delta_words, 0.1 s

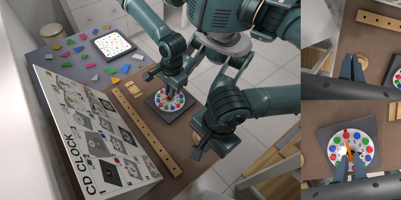R 43 501 392, 0 100 0, -64 0 77, 14. L 126 474 171, 0 100 -1, -57 0 82, 3. Base. Camera 1332, -5 81 58, 100 6 0

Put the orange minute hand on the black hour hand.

R down 1 close 13 L right 0 tipaway 0 open 3 B500500500
